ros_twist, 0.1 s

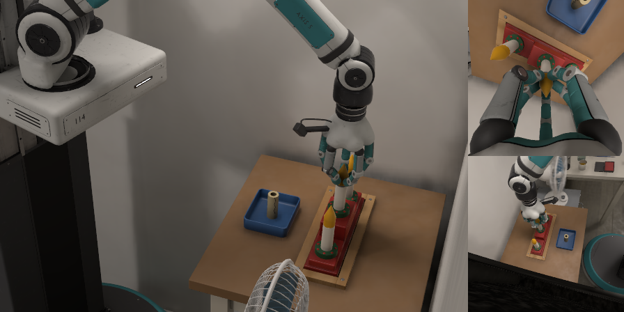R 580 279 166, 0 0 -100, 20 98 0, 19, tips 0 -18 146, 17 -6 146, 11 14 146, -10 14 146, -16 -5 146. Camera 1155 -908 1125, -48 66 -58, 80 59 2

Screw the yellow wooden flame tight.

twist: {linear: {x: -0.003, y: 0.000, z: 0.003}, angular: {x: -0.01, y: 0.00, z: -1.96}}
gripper: {position: 0.004}
thumb: {thumb_x: 0.000, thumb_y: 0.000, thumb_z: 0.000}
index: {index_x: 0.000, index_y: 0.000, index_z: 0.000}
middle: {middle_x: 0.000, middle_y: 0.000, middle_z: 0.000}
ring: {ring_x: 0.000, ring_y: 0.000, ring_z: 0.000}
little: {little_x: 0.000, little_y: 0.000, little_z: 0.000}
